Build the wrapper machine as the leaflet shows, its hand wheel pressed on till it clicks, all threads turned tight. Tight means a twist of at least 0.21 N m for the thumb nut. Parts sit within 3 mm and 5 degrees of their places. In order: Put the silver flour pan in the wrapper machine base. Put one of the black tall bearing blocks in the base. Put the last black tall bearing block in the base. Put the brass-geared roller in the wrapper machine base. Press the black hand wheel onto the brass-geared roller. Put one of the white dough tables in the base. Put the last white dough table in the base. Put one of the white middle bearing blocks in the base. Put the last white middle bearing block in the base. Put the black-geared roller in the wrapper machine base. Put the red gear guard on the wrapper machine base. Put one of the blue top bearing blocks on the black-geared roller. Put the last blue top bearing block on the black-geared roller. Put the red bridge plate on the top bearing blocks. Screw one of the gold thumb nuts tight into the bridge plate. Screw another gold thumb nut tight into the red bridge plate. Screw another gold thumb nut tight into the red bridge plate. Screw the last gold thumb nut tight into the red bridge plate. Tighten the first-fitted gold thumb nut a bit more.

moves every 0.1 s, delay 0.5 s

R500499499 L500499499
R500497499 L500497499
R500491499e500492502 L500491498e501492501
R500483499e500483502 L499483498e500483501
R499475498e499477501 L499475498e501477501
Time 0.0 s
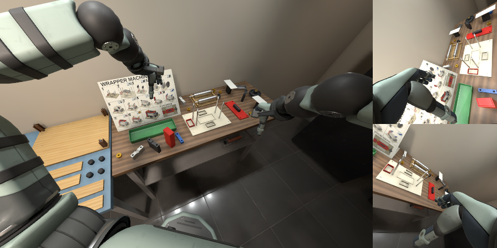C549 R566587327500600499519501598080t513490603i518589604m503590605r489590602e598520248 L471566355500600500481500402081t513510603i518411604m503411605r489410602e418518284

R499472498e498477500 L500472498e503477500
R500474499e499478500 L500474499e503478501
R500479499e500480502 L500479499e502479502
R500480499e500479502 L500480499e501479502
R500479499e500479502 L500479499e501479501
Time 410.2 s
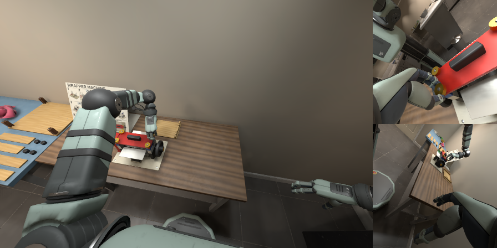C549 R606623272500600500419500559079t513493604i520585606m505585605r491534555e621580199 L455632348500600499488501599016t511475604i520444606m506447605r492464547e442554316

hold
hold
L496499501501506499500t500471487i497525490
L496499501501511500500
L496499501500514500500
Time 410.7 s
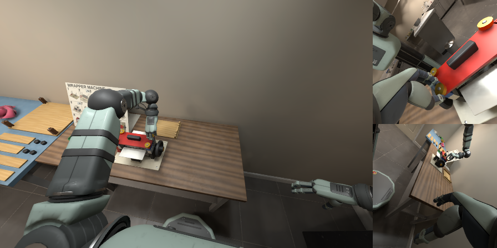C549 R606623272500600500419500559079t513493604i520585606m505585605r491534555e621580199 L455632348500600500504500600017t512475604i520443606m506448605r492464547e445555317

L496499501500514500500t503471487i488519492m498515493e513498499
hold
L497499501i490522491
Lt504471487i495523491
L498499501500501500500i500526490m501516492
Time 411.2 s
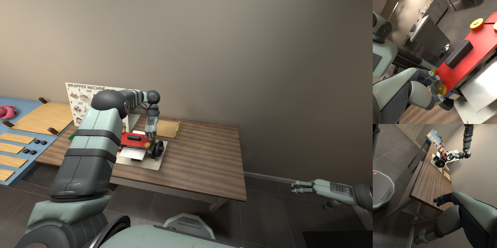C549 R606623272500600500419500559079t513493604i520585606m505585605r491534555e620580200 L455632348500600500513500599015t511474604i529447605m506447605r492464547e447556317

hold
hold
L497499501501500500500t501477491i503521493m499511495
Lt500492498i501507499m500504499
Lt499500500i499500500m500499500
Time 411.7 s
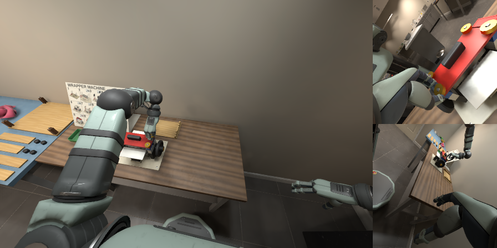C549 R606623272500600500419500559079t513493604i520585606m505585605r491534555e621580200 L455632348500600500525500597017t511475604i514443606m504447605r492464547e451555317

Lt500501500i498500500
Li499500500
Lt500501499i499500499m501500499
Lt500503500i499499499m501498499
Lt500507500i499495499m501494499r500501502
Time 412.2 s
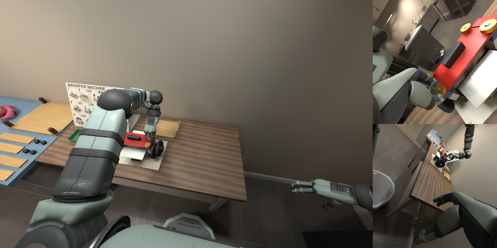C549 R606623272500600500419500559079t513493604i520585606m505585605r491534555e621580200 L455632348500600500526500597018t512475604i516442606m505447605r492464547e451555317

Lt500510501i501492499m501490500r500502505
Lt500510500i503492499m501487499r500502505
Li503496500m501492500r500501505
Li502500500m500498500r500501504
Lt501502500i503502500
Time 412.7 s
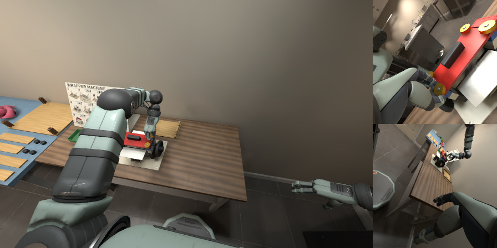C549 R606623272500600500419500559079t513493604i520585606m505585605r491534555e621580199 L455631348500600500526500597025t512478604i515438606m505442605r492464547e451555316

Li502502500r500500502
hold
hold
hold
hold
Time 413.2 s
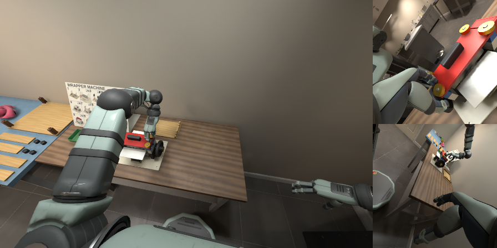C549 R606623272500600500419500559079t513493604i520585606m505585605r491534555e621580199 L455631348500600500526500597045t512488604i518431605m505431605r492466554e451555316

hold
L498500498
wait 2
L499500499
L499500499500499500500
L499500498500491500500
L498500496500481500500
L498499496500465500500
L499499497500451500500
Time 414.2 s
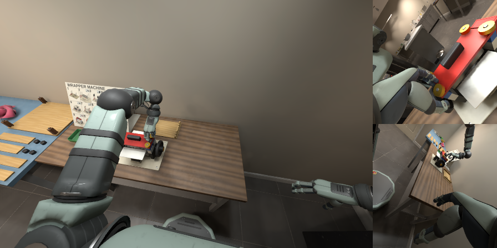C549 R606623272500600500419500559079t513493604i520585606m505585605r491534555e621580199 L455631348500600500526500597045t513489604i520432605m505432605r492466555e452555316

L499499498500445500500
L499500499500444500500
L500499499500445500500
L500499499500450500500
L499499499501465500500
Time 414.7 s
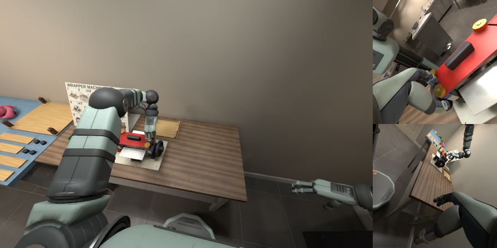C549 R606623272500600500419500559079t513493604i520585606m505585605r491534555e621580199 L455632347500600500498500600045t513489604i520432605m505432605r492466555e445553316

L499500499501482500500
L499500500500493500500
hold
hold
hold
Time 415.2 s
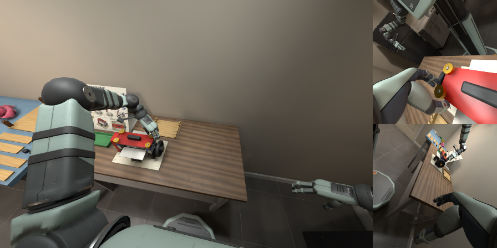C549 R606623272500600500419500559079t513493604i520585606m505585605r491534555e621580199 L455631347500600499414500552045t513489604i520432605m505432605r492466555e430542310

hold
hold
hold
L500499499
hold
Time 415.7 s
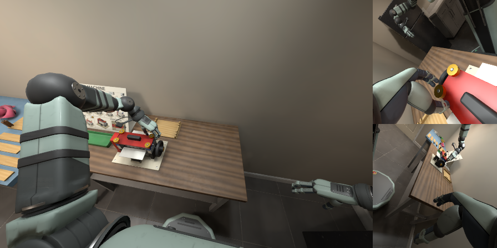C549 R606623272500600500419500559079t513493604i520585606m505585605r491534555e621580199 L455632347500600500407500537045t513489604i520432605m505432605r492466555e429540308

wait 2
Lt500496500i500503500m500503500
L498499500t500495500i500505500m500505500
Li500505500
Lt500496500i500505500m500504500
Lt500497500i500505500m500504500
Lt500497500i500505500m500504500
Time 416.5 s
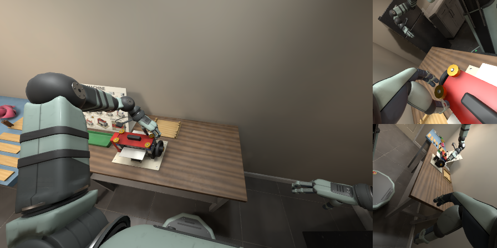C549 R606623272500600500419500559079t513493604i520585606m505585605r491534555e621580199 L455631347500600500407500537045t513489604i520432605m505432605r492466555e429539308

Lt500496500i500505500m500504500
L499500499500501500500i500505500m500504500
L498500499500509500500t500496500i500505500m500504500
L497500500500519500500i500500499m500504500
L497500501501523499500t500502500i500500499m500504500
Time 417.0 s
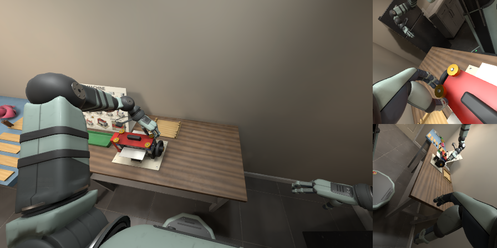C549 R606623272500600500419500559079t513493604i520585606m505585605r491534555e621580199 L455631347500600500407500537032t513484604i520439605m505438605r492466555e429540308

L498500501500522499500t500495499i499506499m500502499
L498500499500514500500t501482495i499513497m500508497r500500498
Lt503470489i498519494m500513494
Lt503470487i497521493m499514494r500500497
Lt504470486i497522492m499515493
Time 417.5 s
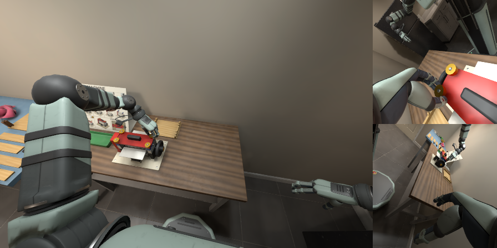C549 R606623272500600500419500559079t513493604i520585606m505585605r491534555e621580199 L455631348500600500413500549023t513480604i520443606m505444605r492466555e429542310

L497499498500501500500r500500498
L497499499500507500500r500500498
L496500498500513500500i494521492r500500498
L496500498500517500500
L496499498500517500500m500513494r500500498
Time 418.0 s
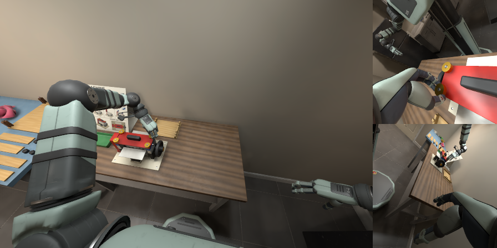C549 R606623272500600500419500559079t513493604i520585606m505585605r491534555e621580199 L455631348500600500425500567017t512475604i520444606m505447604r492466553e431546311

L496500498500511500500
hold
Lt500471486i497524491r500499498
hold
Lt499477491i499518494m500509496
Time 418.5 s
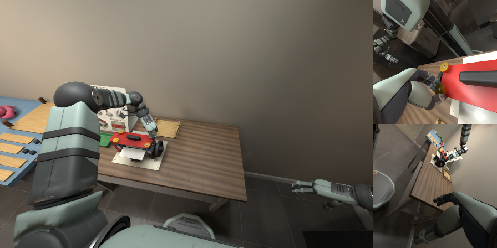C549 R606623272500600500419500559079t513493604i520585606m505585605r491534555e620580199 L455631348501600500437500578017t514475604i520443606m504448604r492466550e432548313

Lt500492498i503507499m500503499r500501501
Lt501500500i502500500m501500500
Lt501500500i501500500m501500500
L496500498t500501500i501500500m500499500
Li501500500
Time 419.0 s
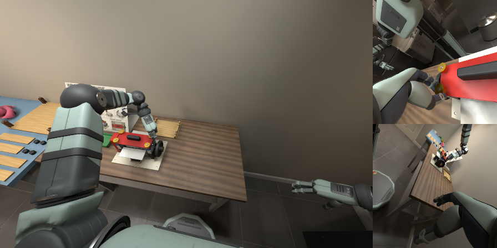C549 R606623272500600500419500559079t513493604i520585606m505585605r491534555e620580199 L455631348501600500445500584017t515475604i516443606m504448604r492465548e434549313

Lt500503499i500498499m500498499
Lt499507500i500495499m501493499r500500502
Lt498509500i500491498m501488499r500500504
Lt498509501i501493500m502486500r500500505
Lt498506501m501492501r500500504
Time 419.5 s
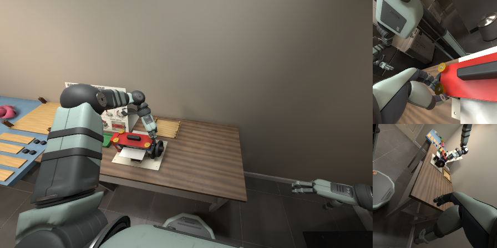C549 R606623272500600500419500559079t513493604i520585606m505585605r491534555e621580199 L455631348501600500445500584021t516477604i519440606m504446605r492466549e434549313

Li501500500m500498501r500500503
Li500501500
Lt499501500m500502500
hold
hold
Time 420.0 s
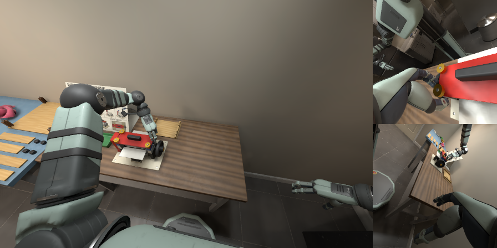C549 R606623272500600500419500559079t513493604i520585606m505585605r491534555e621580199 L454631348501600500445500583042t514487604i520432605m505432604r492466553e434549313

L499498499
L499495499
L498489499500499500500
L494484499500496500500
L483482501500486500500
L470484504500476500500
L457489506500465500500
L448493508500457500500
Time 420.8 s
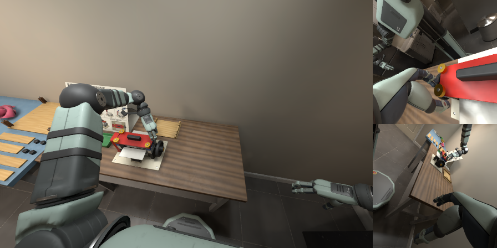C549 R606623272500600500419500559079t513493604i520585606m505585605r491534555e621580199 L454631348500600500445500583044t513489605i520432605m505432605r492466555e434549313

L444495508500454500500
L445496508500454501500
L451500507500458501500
L460504506500465501500
L475508504500478500500
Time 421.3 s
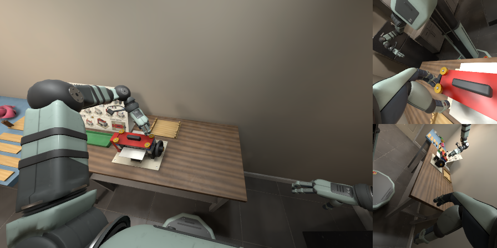C549 R606623272500600500419500559079t513493604i520585606m505585605r491534555e621580199 L443623350500600500420500560044t513489605i520432605m505432605r492466555e422543308

L487509502501489500500
L495507500
L499503499
hold
hold
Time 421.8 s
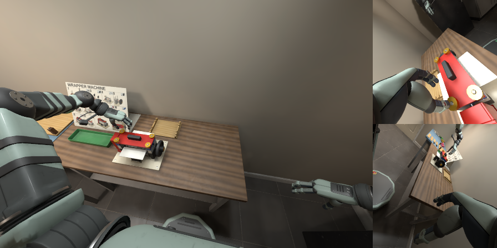C549 R606623272500600500419500559079t513493604i520585606m505585605r491534555e622580200 L417622355500600500401500487044t513489605i520432605m505432605r492466555e405541296

hold
hold
L500502499
L500505498499499500500
L499509497
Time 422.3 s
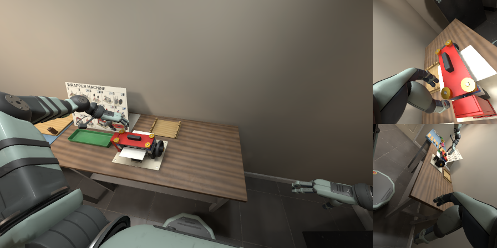C549 R606623272500600500419500559079t513493604i520585606m505585605r491534555e621580199 L413625356500600500403500477044t513489605i520432605m505432605r492466555e403542295

L499512497
L500511498
L500506499
L500502499
hold
hold
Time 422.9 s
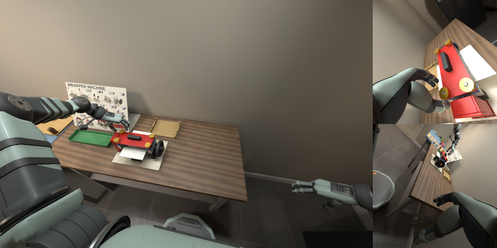C549 R606623272500600500419500559079t513493604i520585606m505585605r491534555e621580199 L413627355500600499403500476044t513489605i520432605m505432605r492466555e403543296

L499500499t500497500i500503500m500503500
L499501500t500495500i500505500m500505500
L499501500i500505500m500505500
Lt500495500i500505500m500505500
Lt500495500i500505500m500505500
Lt500495500i500505500m500505500
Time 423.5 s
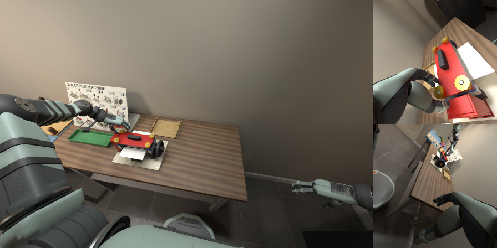C549 R606623272500600500419500559079t513493604i520585606m505585605r491534555e621580199 L413631355500600499403500476044t513489605i520432605m505433605r492466555e403545297

Lt500495500i500505500m500505500
L500499499500501501500t500495500i500506500m500505500
L499499499500509500500t500494500i500506500m500505500
L497499499500518500500t500499500i500501500m500505500
L497500499500523500500t500491498i499505499m500503499
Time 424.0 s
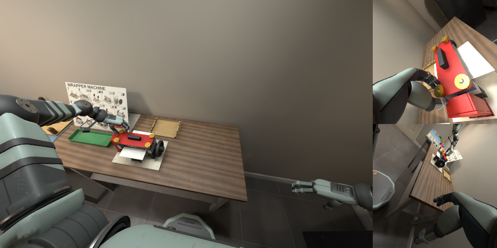C549 R606623272500600500419500559079t513493604i520585606m505585605r491534555e621580199 L413631356500600499403500476031t513483605i520440605m505440605r492466555e403545297

L497500498500522500500t501479493i498513496m500509496r500500498
L497500497500514500500t502468486i498520493m499514493
Lt502467484i498522491m499515492r500500497
Lt501468485
Lr500500498
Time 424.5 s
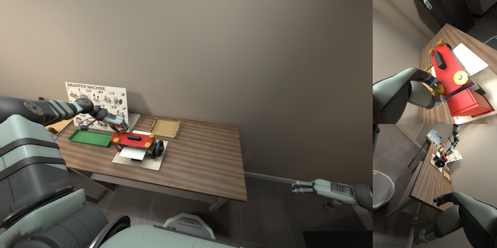C549 R606623272500600500419500559079t513493604i520585606m505585605r491534555e621580199 L413631356499600500400499493022t513478605i520443606m505445606r492466555e403548299

L499499497500501500500t500470485r500500498
L499499497500507500500i494520492r500500498
L498499497500514500500
L498499497500518500500r500500498
L498499496499517500500
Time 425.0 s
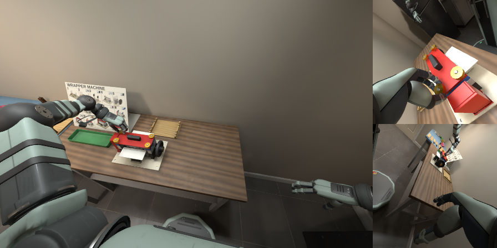C549 R606623271500600500419500559079t513493604i520585606m505585605r491534555e621580199 L412631355499600500401499510017t515475604i523444606m504447605r492466552e403554301

L498499496499511500500t497471486i496523491r500499498
hold
hold
L498499496500507500500
L499499496500512500500t494471486r500499499
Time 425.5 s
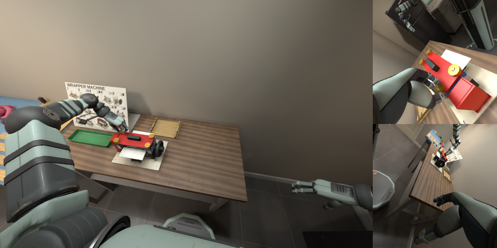C549 R606623271500600500419500559079t513493604i520585606m505585605r491534555e621580199 L412631356499600500404499526017t517474604i521443606m503447605r492466550e404558302

L499499497500514500500
L499499497500513500500
L499498497500509500500t492471486r500499500
hold
L498499496
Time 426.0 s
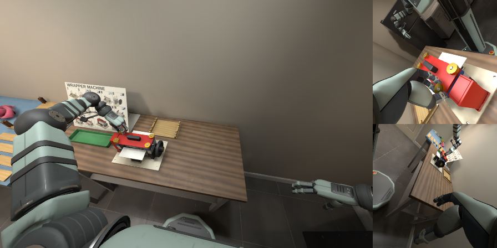C549 R606623271500600500419500559079t513493604i520585606m505585605r491534555e621580198 L412631356500600500407500538016t519474604i523443606m503448604r492465548e404561303

hold
Lt499478491i495518494m501509496
L497498496t504493498i498506499m500502499
Lt506501500i500499500m500499500
Lt505502501m500499500
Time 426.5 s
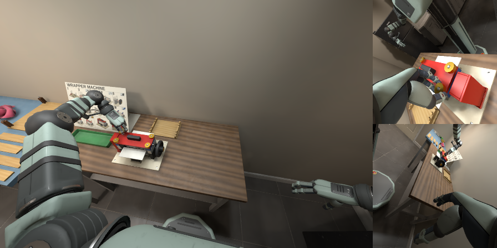C549 R606623271500600500419500559079t513493604i520585606m505585605r491534555e621580198 L413631356500600500415500552016t516474604i523443606m503449604r492464547e406564305

Li501500500m500499500
Lt502501500i500500499m500499500
Lt502503499i500498499m500497499
Lt501508500i499494500m501492500r500501502
Lt499510501i498492500m501488500r500501504
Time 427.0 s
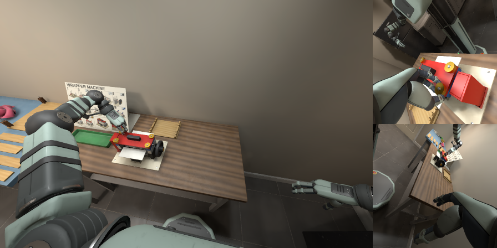C549 R606623271500600500419500559079t513493604i520585606m505585605r491534555e621580198 L413631356500600500415500553017t511475603i523441606m503448604r492464547e406564305

Lt498510501i497493500m502485500r500501504
Lm502492500r500501505
Li499499500m502498500r500501504
Lr500501504
hold
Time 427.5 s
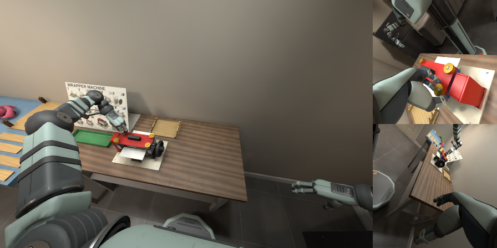C549 R606623271500600500419500559079t513493604i520585606m505585605r491534555e621580199 L413631356500600500415500553029t515481604i523437606m503441605r492464548e406564306

hold
L500498498t500502500i500499500m500499501
L500496499t500505500i500495500m500495501
L500491499t500509500i500492500m500492500
L500485498t500511500i499490500m500490500
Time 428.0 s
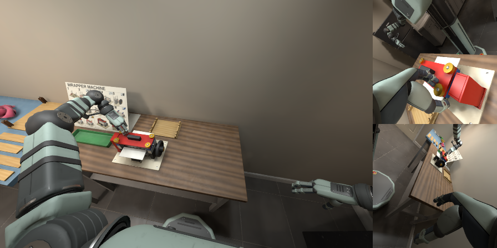C549 R606623272500600500419500559079t513493604i520585606m505585605r491534555e621580199 L413631356500600500415500553044t513489605i520432605m506432605r492466555e407564306

L500479494500498500500t500509500i499492500m500492500
L501477487500494501500
L502483476500489501500i500498500
L503491464500484500500
L504496457500480499500
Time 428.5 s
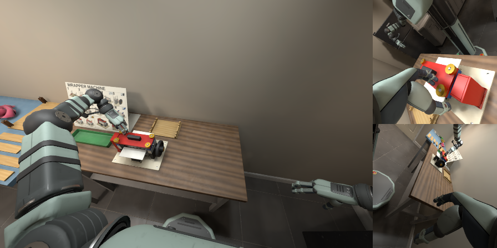C549 R606623272500600500419500559079t513493604i520585606m505585605r491534555e621580199 L413629356500600500415500553057t513495605i520426606m506426605r492466555e406563305

L503499454499478499500
L502502452499476500500
L502504447500474500500
L502504445500473500500
L503503450500476500500
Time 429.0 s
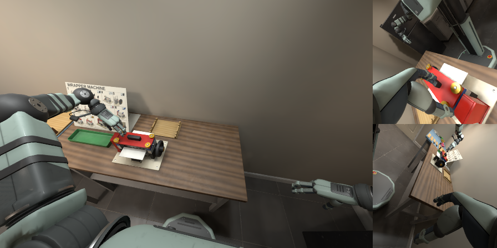C549 R606623272500600500419500559079t513493604i520585606m505585605r491534555e622580199 L414621345499600500407499536070t513502605i520419606m506420606r492466555e406547300

L502503461499481500500
L501502476499489500500
L500501489500495500500
L500501496
hold
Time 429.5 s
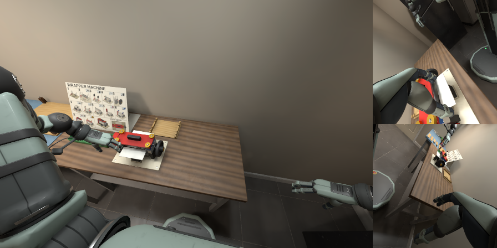C549 R606623272500600500419500559079t513493604i520585606m505585605r491534555e621580199 L415622319499600500400499491070t513502605i520419606m506420606r492466555e417526293

hold
hold
hold
hold
hold
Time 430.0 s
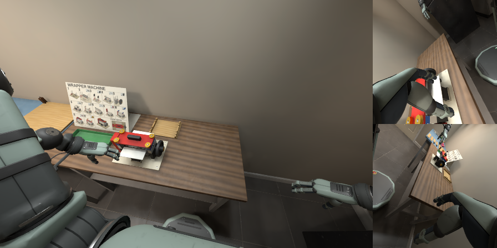C549 R606623272500600500419500559079t513493604i520585606m505585605r491534555e621580200 L415623310499600500403499476070t513502605i520419606m506420606r492466555e420521290

hold
hold
hold
hold
hold
